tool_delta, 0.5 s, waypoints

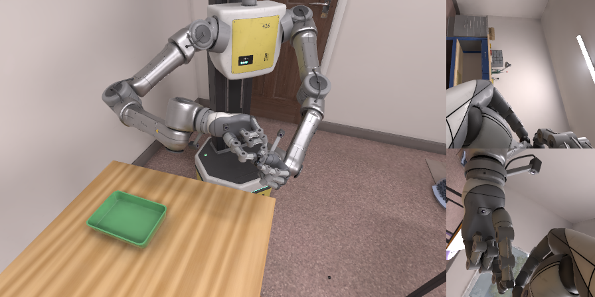R 77 344 381, 43 12 -89, 90 -8 43, 0, tips 18 41 122, 20 58 124, 7 47 74, -11 45 65. L 80 369 380, -66 -62 -42, -51 -5 86, 0, tips 17 -39 134, 18 -61 135, 7 -49 68, -11 -47 60. Camera 1273, 0 64 76, 100 1 0

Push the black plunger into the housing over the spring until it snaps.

R505499502483499498501t500502499i500497499m500500501r500500500 L500500500496500505500t501464482i506533482m500500500r500501500
